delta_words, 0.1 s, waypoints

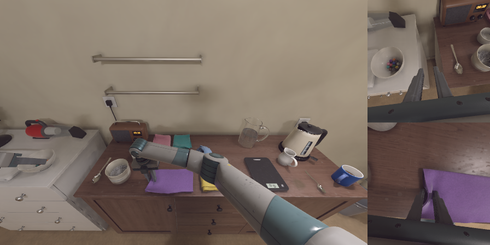R -181 676 392, 8 100 0, 100 -8 0, 22. L -654 464 351, 0 82 57, 100 0 0, 26. Base. Head 0 35. Camera 801, 0 57 82, 100 0 0

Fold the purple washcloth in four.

R down 3 tipaway 0 close 3 L down 1 B500500500 E499500
